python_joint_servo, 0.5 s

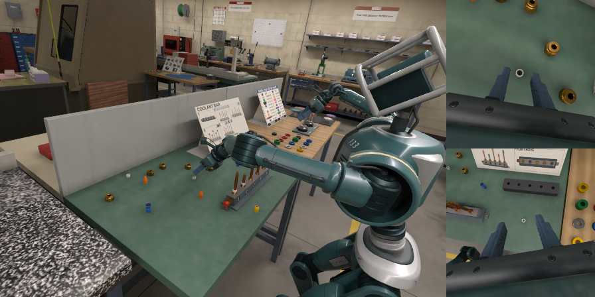R joints 74 101 -50 119 -77 72 2, 400 -404 265, 58 21 -79, 35 -94 1, 50. L joints 96 14 -117 73 -121 57 86, 664 93 54, 64 11 -76, 17 -99 0, 36. Torso joints 374. Base. Camera 116 829 586, 46 -78 -42, -83 -54 10
right.servo_j([1.289, 1.760, -0.867, 2.085, -1.336, 1.248, 0.031])
right.gripper.move(0.050)
left.servo_j([1.673, 0.245, -2.035, 1.273, -2.104, 0.999, 1.497])
left.gripper.move(0.036)
torso.move(0.374)
base.move(0.000, 0.000, 0.000)

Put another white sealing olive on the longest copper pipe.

right.servo_j([1.289, 1.759, -0.867, 2.086, -1.336, 1.249, 0.032])
left.servo_j([1.602, 0.188, -2.079, 1.129, -2.101, 0.910, 1.476])
